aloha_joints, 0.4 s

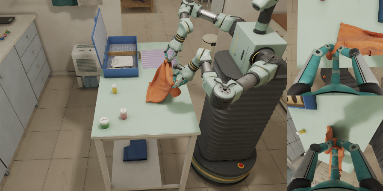R joints 104 37 -97 122 107 -98 -38, 494 -135 1031, 38 3 -93, -84 43 -33, 5, tips 0 -11 148, 10 5 148, -8 4 149. L joints 88 39 -82 131 97 -111 -109, 490 125 1025, 53 -9 -85, 46 -80 38, 0, tips 0 8 147, 8 -5 149, -7 0 148. Torso joints 377. Base. Camera 713 1149 1855, -3 -75 -66, -100 5 -1
[1.538, 0.684, -1.429, 2.295, 1.699, -1.937, -1.900, 0.00, 0.000, 0.008, 0.147, 0.008, -0.005, 0.149, -0.007, 0.000, 0.148, 1.812, 0.651, -1.701, 2.135, 1.871, -1.704, -0.670, 0.03, 0.000, -0.011, 0.148, 0.010, 0.005, 0.148, -0.008, 0.004, 0.149, 0.377, 0.000, 0.000, 0.000]

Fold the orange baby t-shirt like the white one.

[1.610, 0.676, -1.359, 2.152, 1.749, -1.916, -2.048, 0.05, 0.000, -0.006, 0.139, -0.013, 0.007, 0.136, 0.013, 0.007, 0.135, 1.873, 0.638, -1.654, 2.006, 1.926, -1.720, -0.785, 0.03, 0.000, 0.005, 0.139, -0.009, -0.005, 0.136, 0.013, -0.008, 0.136, 0.377, 0.000, 0.000, 0.000]
